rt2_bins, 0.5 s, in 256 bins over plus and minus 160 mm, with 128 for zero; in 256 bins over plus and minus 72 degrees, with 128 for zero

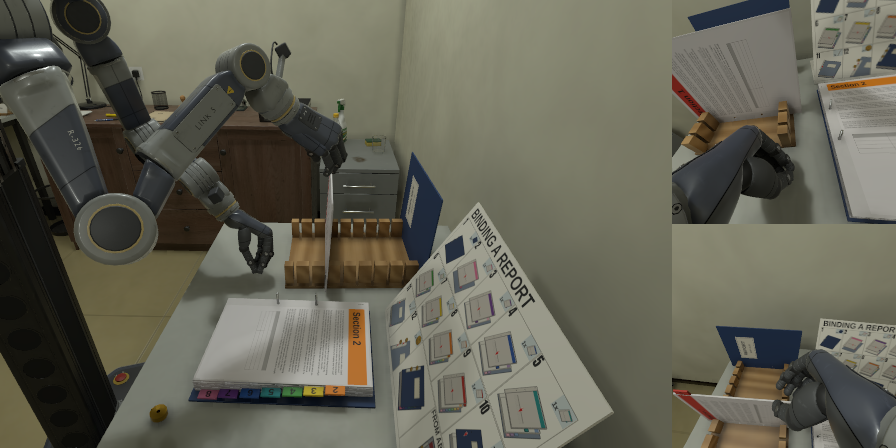R 531 -135 308, 19 51 -84, 87 -49 -10, 13, tips 15 33 124, 21 61 125, 4 61 125, -12 62 122, -28 64 109. L 381 -105 50, -7 -39 -92, -99 -6 10, 0, tips 15 -42 124, 22 -51 126, 4 -49 125, -12 -51 122, -28 -53 109. Base. Camera 339 -854 561, 26 84 -48, 96 -29 1

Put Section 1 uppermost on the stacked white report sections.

0 157 185 104 112 122 148 220 128 128 128 128 128 128 128 128 128 128 128 128 128 128 128 128 128 128 128 128 128 254 128 128 128 128 128 128 128 128 128 128 128 128 128 128 128 128 128 128
